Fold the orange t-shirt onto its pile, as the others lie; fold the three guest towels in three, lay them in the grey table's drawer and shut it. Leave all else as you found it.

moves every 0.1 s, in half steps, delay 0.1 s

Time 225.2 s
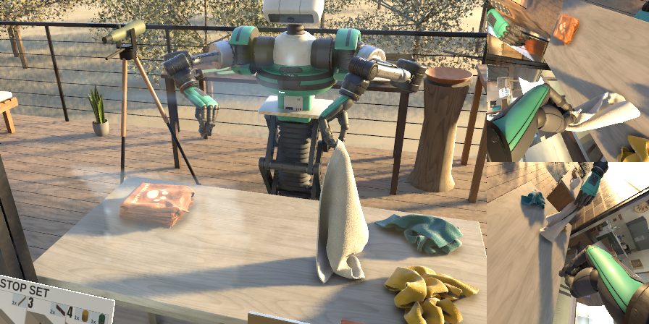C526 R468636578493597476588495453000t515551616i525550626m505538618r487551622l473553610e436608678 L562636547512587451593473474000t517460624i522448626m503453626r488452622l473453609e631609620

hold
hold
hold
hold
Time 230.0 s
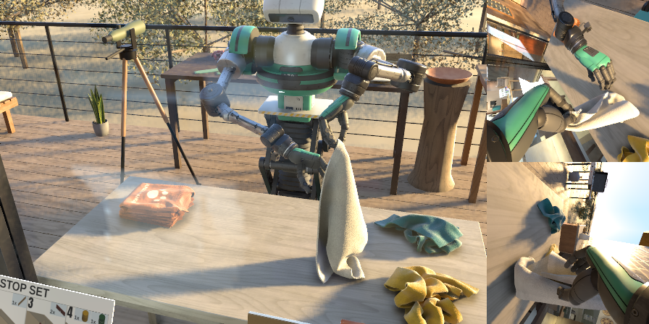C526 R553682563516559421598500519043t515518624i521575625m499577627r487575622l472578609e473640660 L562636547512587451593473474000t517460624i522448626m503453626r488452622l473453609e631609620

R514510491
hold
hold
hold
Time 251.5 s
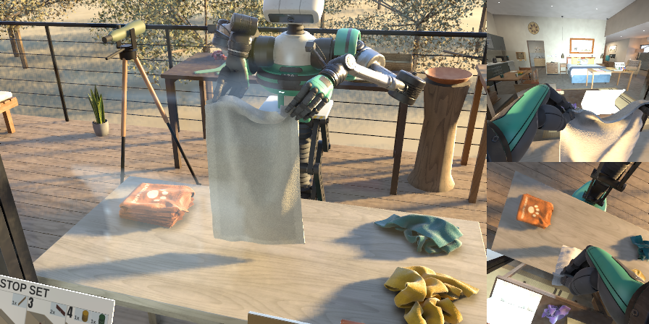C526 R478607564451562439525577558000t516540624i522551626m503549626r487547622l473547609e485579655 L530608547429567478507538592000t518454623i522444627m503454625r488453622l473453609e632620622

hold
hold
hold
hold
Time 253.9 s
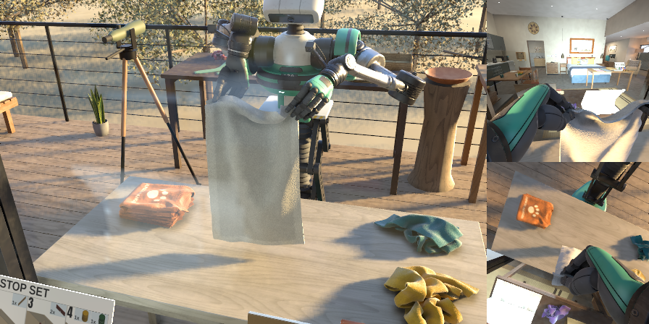C526 R478607564451562439525577558000t516540624i522551626m503549626r487547622l473547609e485579655 L530608547429567478507538592000t518454623i522444627m503454625r488453622l473453609e632620622

hold
hold
hold
hold
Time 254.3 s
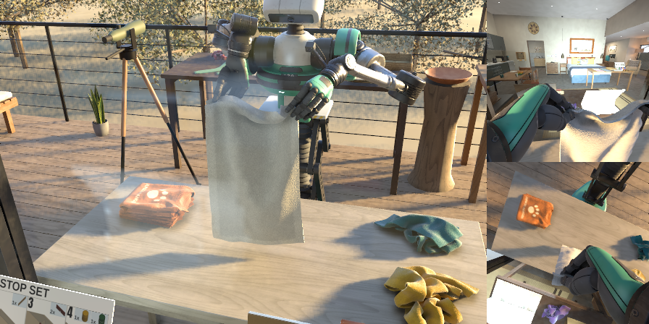C526 R478607564451562439525577558000t516540624i522551626m503549626r487547622l473547609e485579655 L530608547429567478507538592000t518454623i522444627m503454625r488453622l473453609e632620622

hold
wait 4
R497502499 L501502497
R496508495 L500506494
R497514492 L499514490
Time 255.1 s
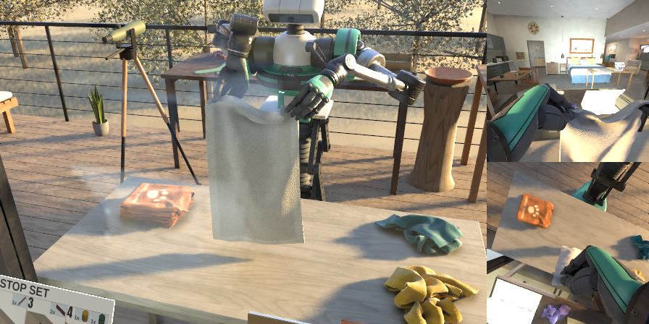C526 R478607564451562439526577558000t516540624i522551626m503549626r487547622l473547609e485580655 L530608547429567478507538592000t518454623i522444627m503454625r488453622l473453609e632620622

R497518491 L500518487
R495522491 L500522487
R495526491 L503524489
R496528495 L504526492
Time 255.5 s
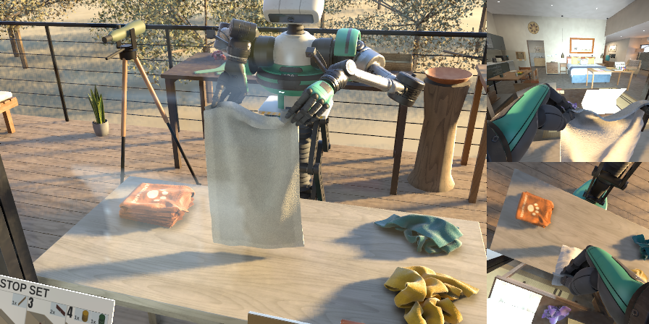C526 R477612562451562439526577558000t516540624i522551626m503549626r487547622l473547609e486583653 L530613544429567479508537592000t518454623i522444627m503454625r488453622l473453609e631622622

R499528498 L505526496
R501526504502500499500 L508524504502500499500
R503524509504502499500 L510522511503502497500
R506522519506502500500 L513522519505504496500
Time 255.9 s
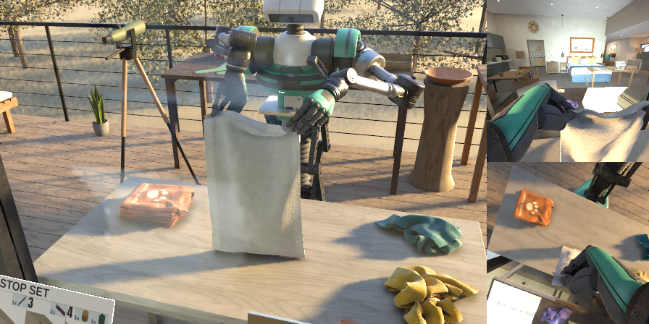C526 R477618562451563440526577559000t516540624i522551626m503549626r487547622l473547609e482584653 L531618544430568479508537593000t518454623i522444627m503454625r488453622l473453609e633624623

R508522525508502499500 L515522525505506496500
R509524527508502497500 L514522529505506496500
R509526527508502497500e470512504 L515524531505506496500
R510528528509504497500 L513526532505506496500
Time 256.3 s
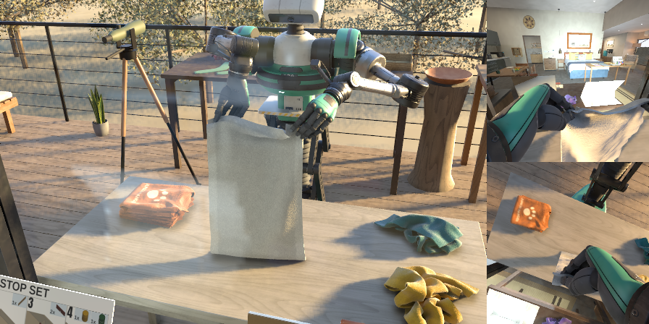C526 R479623567450566444527573562000t516540624i522551626m503549626r487547622l473547609e476585655 L534623549431570484512533594000t518454623i522444627m503454625r488453622l473453609e638624626

R510532528509504497500 L513530532507506496500
R510532530510504499500 L513532532507506496500
R511534534512504498500 L513534533508508497500
R512536536511504496500 L514536535507508496500
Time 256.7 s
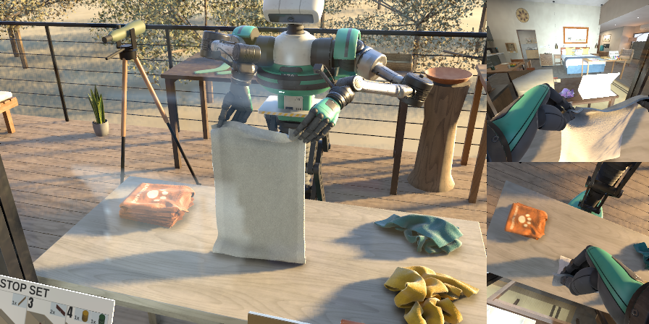C526 R481630573449570450530569566000t516540624i522550626m503549626r487547622l473547609e471588655 L537630556432573490517529594000t518454623i522444627m503454625r488453622l473453609e643625630

R512536536511504496500 L515536537507508496500
R513538538511504496500 L513536538507506496500
R513540538511504496500e478510510 L513538538507506496500
R513540540512502498500 L513540540507508496500e526492521
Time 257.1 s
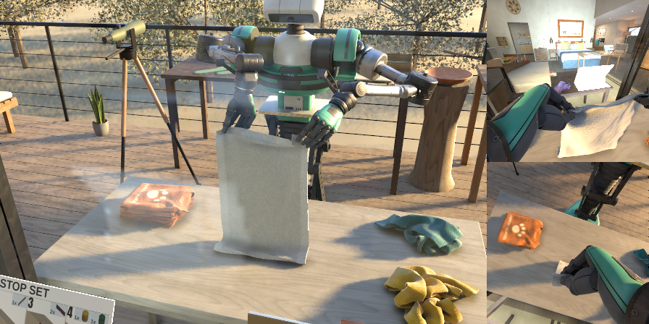C526 R484639582450575457533562571000t516540624i522550626m503549626r487547622l473547609e466591656 L539638564434575497523524594000t518454623i522444627m503455625r488453622l473453609e648624634

R513540540512502498500 L513540540507508496500e526488521
R513540540511504496500 L515538539507508496500
R511540540509504497500 L515540539507508496500
R511540540510504499500 L513540540507506496500
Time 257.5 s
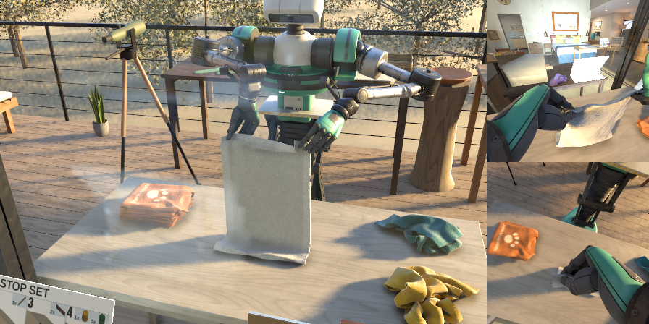C526 R487647590451579465536556575000t516540624i522550626m503549626r487547622l473547609e462594658 L543647573437577505529518594000t518454623i522444627m503455625r488453622l473453609e653622639

R511540540512504498500 L513540540507506496500
R513538538511504496500 L513538538505508496500
R514538535511504496500 L513538538507508496500
R512538536511504496500 L510538537509508495500
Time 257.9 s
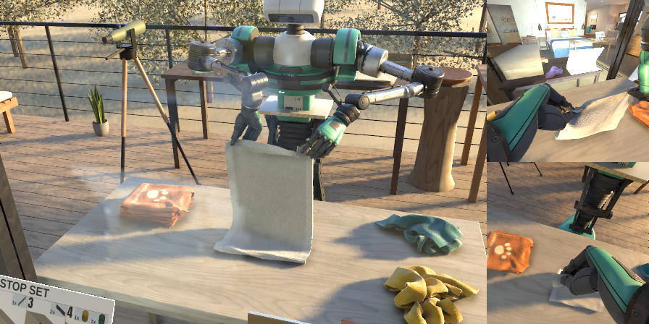C526 R489655598451582471538550578000t516540624i522550626m503549626r487547622l473547609e460597658 L545655580439579510533514593000t518454623i522444627m503455625r488453622l473453609e656622642

R512538536512504498500e494512502 L510538537508508493500
R512538536512504498500 L510538537508510493500
R511536534511504496500 L512536536508510493500
R511538534511504496500 L512536536509510495500
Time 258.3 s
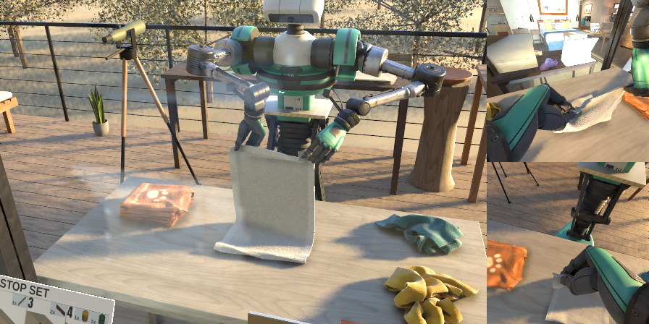C526 R492664607452585481542542581000t516540624i522550626m503549626r487547622l473547609e458602659 L548664589444580519540506591000t519454623i522444627m503455624r488453622l473453609e659621645

R512538536511504496500 L510538537509510495500
R512538536511504496500 L511538534508510493500
R511538534510504499500 L511536534508510493500
R511538534512504498500 L510538537511510494500
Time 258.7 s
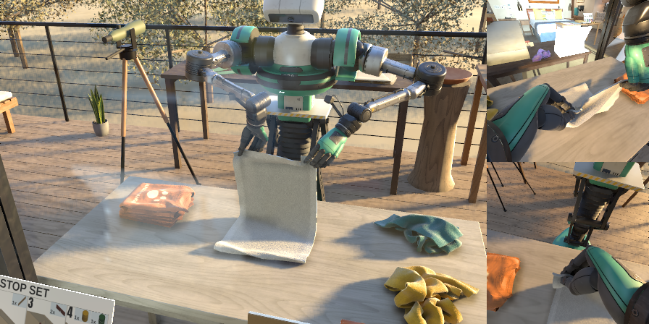C526 R494672614453588488545535582000t516540624i522550626m503549626r487547622l473547609e457606659 L550671596448581527546500589000t519454623i522444627m503455624r488453622l473453609e660621647

R512538536511504496500 L510538537511510494500
R510538537511504496500 L511536534508510493500
R510538535512504498500e499518503 L511536534508510493500
R509536533510504499500e502516499 L510536535508508493500
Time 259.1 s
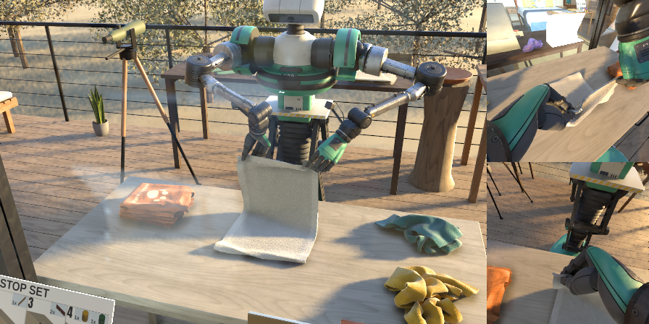C526 R497681623455589498548526584000t516540624i522550626m503548626r487547622l473547609e456612660 L553681605455581537553491584000t519454623i522444627m503455624r488453622l473453609e660621648

R510534530509502497500 L509534533509508495500
R510532528509502497500 L510532528507508496500
R509528527508504497500 L508528525507508496500
R508524523508504497500 L508524523507506496500
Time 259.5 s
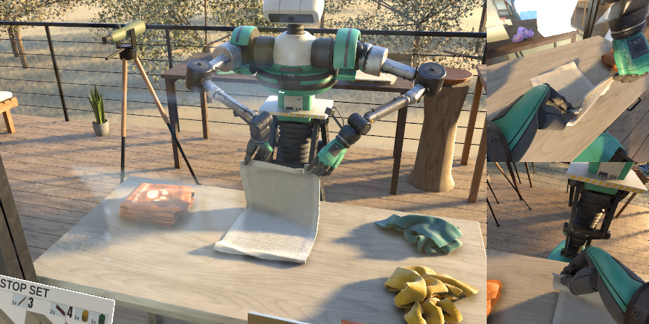C526 R499688629456590504549520585000t516540624i522550626m503548626r487547622l473547609e456615660 L555687611460581543557485581000t519454623i522444627m503455624r488453622l473453609e661622648

R506520519506502498500 L505520521505506496500
R506518517506500498500 L504516518503504497500
R503516516 L504514513503504497500
R501512510504502499500 L504512511
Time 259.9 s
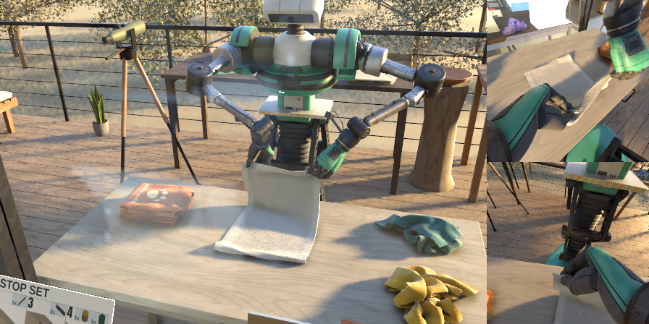C526 R501693634457590509551515585000t516540624i522550626m503548626r487547622l473547609e456619661 L556692616464580548560480578000t519454623i522444627m503455624r488453622l473453609e660623649

R503508508 L503508508502502499500
L501504504
hold
hold
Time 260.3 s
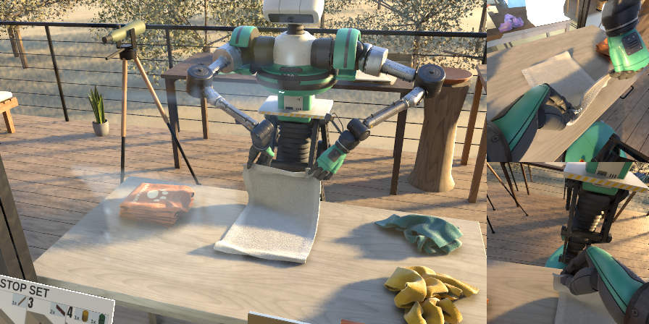C526 R501694635458590511552514584000t516540624i522550626m503548626r487547622l473547609e456620661 L557694617465580550561479577000t519454623i522444627m503455624r488453622l473453609e660624649

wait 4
L501498502
R498498501
Re497502497 L500498500e501502497
R500498500e495506497 Le504508499
